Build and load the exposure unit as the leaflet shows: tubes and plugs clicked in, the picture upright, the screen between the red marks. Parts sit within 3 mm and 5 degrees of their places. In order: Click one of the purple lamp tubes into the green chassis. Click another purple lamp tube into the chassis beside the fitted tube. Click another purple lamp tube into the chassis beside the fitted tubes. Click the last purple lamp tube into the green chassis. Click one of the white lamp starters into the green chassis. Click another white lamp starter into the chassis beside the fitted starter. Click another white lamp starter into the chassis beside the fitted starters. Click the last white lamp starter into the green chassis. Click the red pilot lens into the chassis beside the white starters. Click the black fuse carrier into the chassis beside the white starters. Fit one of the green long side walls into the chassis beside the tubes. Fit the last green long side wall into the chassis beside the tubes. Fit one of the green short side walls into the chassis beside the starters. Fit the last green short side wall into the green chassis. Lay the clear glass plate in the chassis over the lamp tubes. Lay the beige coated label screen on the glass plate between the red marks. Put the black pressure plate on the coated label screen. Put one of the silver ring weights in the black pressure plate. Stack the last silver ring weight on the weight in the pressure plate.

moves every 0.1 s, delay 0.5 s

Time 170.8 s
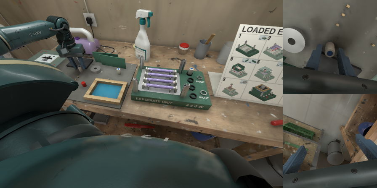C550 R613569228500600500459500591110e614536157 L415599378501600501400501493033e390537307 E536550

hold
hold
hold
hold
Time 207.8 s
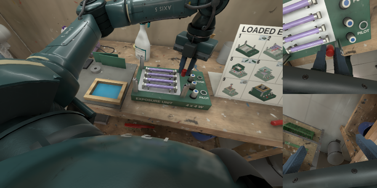C550 R613569228500600500459500591110e614536157 L544569332500600499578500437017e467528343 E536550

L510532500
L503522500
L500512500
L499507500
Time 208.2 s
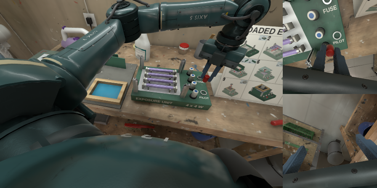C550 R613569228500600500459500591110e614536157 L564576329500600500578500437017e488529338 E536550

hold
hold
hold
L500504500
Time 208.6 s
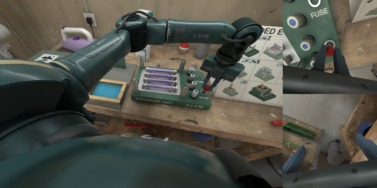C550 R613569228500600500459500591110e614536157 L568588329501600500578499437017e493536336 E536550

L500509500
L500512500
L501512500
L500512500
L500515500
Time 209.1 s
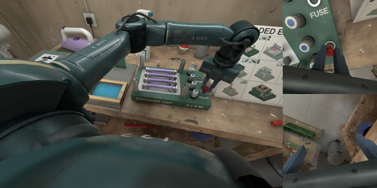C550 R613569228500600500459500591110e614536157 L568589329501600500578499437017e493537336 E536550

L500516500
L500514500
L500509500
L500504500
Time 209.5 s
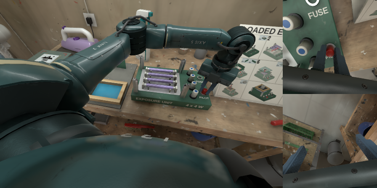C550 R613569228500600500459500591110e614536157 L568592329501600500578499437017e493538336 E536550

L500501500
L500498500
L500497500
hold
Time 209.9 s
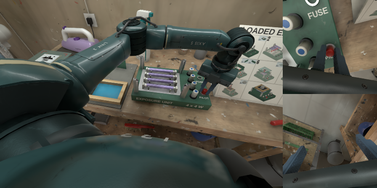C550 R613569228500600500459500591110e614536157 L569593329501600501578499437017e493539336 E536550

hold
L500498500500499500514
L500499500
L499501500
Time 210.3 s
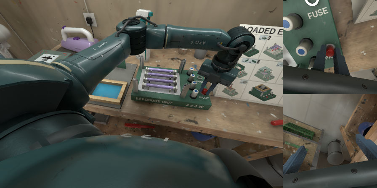C550 R613569228500600500459500591110e614536157 L568592329501600500578499437017e493538336 E536550

L500500500
L499489500
L498475500
L490461501
L481455502
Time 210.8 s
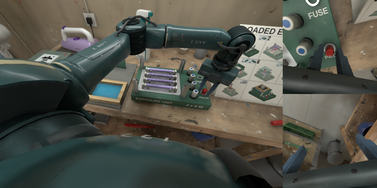C550 R613569228500600500459500591110e614536157 L569592329501600500578499438031e493538336 E536550

L467459503
L456471504499501501500
L447484505
L444495505
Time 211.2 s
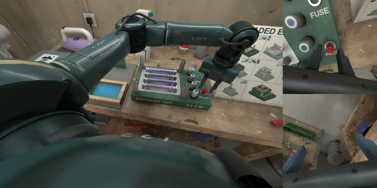C550 R613569228500600500459500591110e614536157 L568585329501600500578499438031e491534336 E536550

L442501505
L442503505e441503506
L442503505e442502501
L442503505
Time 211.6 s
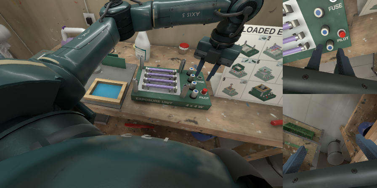C550 R613569228500600500459500591110e614536157 L553570330501600500578499437031e476528342 E536550

L442504506500501501500
L442504506
L442503505
L442503505
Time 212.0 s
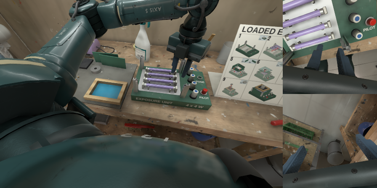C550 R613569228500600500459500591110e614536157 L532570332501600500578499437031e459529344 E536550

L442503505
L443503505
L443502505499501500500
L443502505
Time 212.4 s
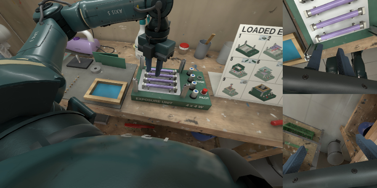C550 R613569228500600500459500591110e614536157 L508571335501600500577500436031e434531341 E536550

L443503506
L443503505
L443503505
Re500500499 L443502506e474507454
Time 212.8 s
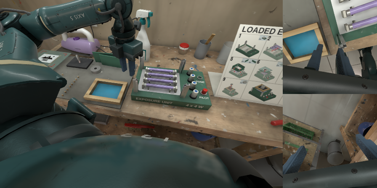C550 R613569228500600500459500591110e614536157 L484572337501600500577500436031e411534330 E536550

L443502506e479509456
L443503506e483503458
Re500500500 L443503505500501501500e486491458
L443502505e490485461
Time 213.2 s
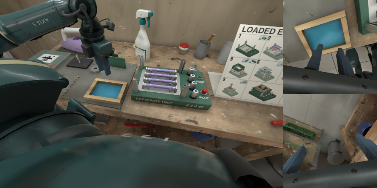C550 R613569228500600500459500591110e614536157 L458574339501600500576499436031e389537306 E536550

L443502506e493492468
L443503506e496491473
L443503506e497489476
L443502505
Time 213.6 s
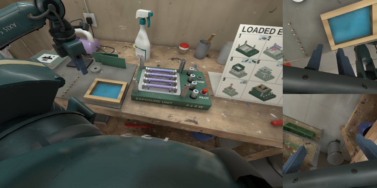C550 R613569228500600500459500591110e614536157 L434575342501600500577499436031e382537287 E536550

L443502505
L443504506500501501500
L444509506
L448517505e500503500
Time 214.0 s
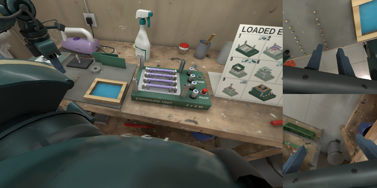C550 R613569228500600500459500591110e614536157 L410576344501600500576499435031e380533275 E536550

L460528504e500507501
L474535503e500508501
L487531502e500506501
L495522501e500504500
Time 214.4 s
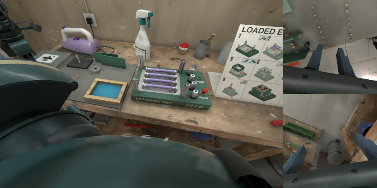C550 R613569228500600500459500591110e614536157 L389577346500600500576499435031e379532272 E536550

L499512500e500503499
Re499496499 L500506500
L501503500e500501499
Re499498499
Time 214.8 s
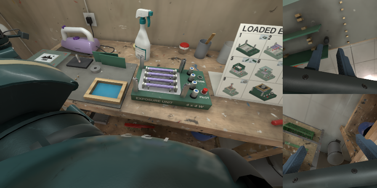C550 R613568228500600500459500591110e614536157 L371588347500600499576500434031e379533273 E536550

L500501500
hold
L500502500500500500497
L500508501501500500500e499507500
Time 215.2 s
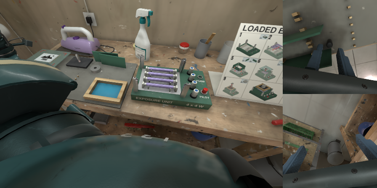C550 R613568228500600500459500591110e614536157 L370593347500600500575500434031e379534273 E536550

Re500500500 L500515502
L500518502501500499500e500506502
L500515501
L500507500
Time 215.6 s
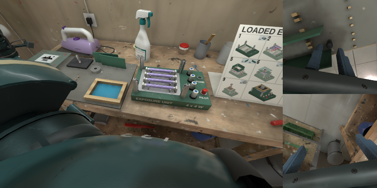C550 R613569228500600500459500591110e614536157 L370594348500600500575500434031e379534273 E536550

hold
hold
L501500500500500500472
hold
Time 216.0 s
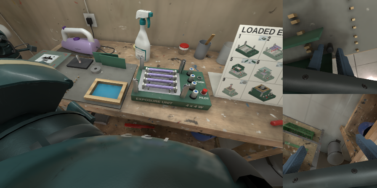C550 R613569228500600500459500591110e614536157 L370599348500600501575500434028e379537273 E536550

L500500500
hold
hold
hold
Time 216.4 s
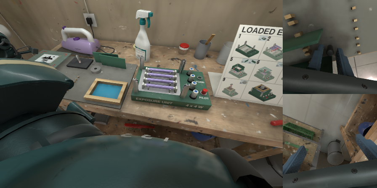C550 R613569228500600500459500591110e614536157 L370601348500600501575500434028e379537273 E536550

hold
hold
L503489500
L509478501
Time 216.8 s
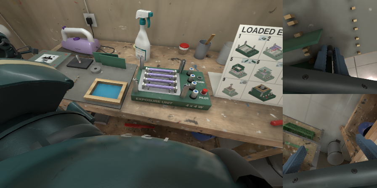C550 R613569228500600500459500591110e614536157 L370601348500600501575500434014e379537273 E536550

L524475501
L540480501
L550487501e500500501
L554493501
L555496502
L556496502
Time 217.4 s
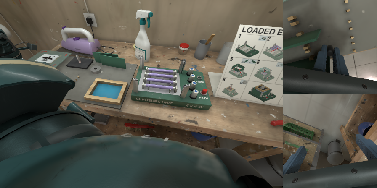C550 R613569228500600500459500591110e614536157 L375594349500600501575500434014e379535273 E536550

L556496502e503501520
L555496501e504504523
L555496501500499500500
L555495501
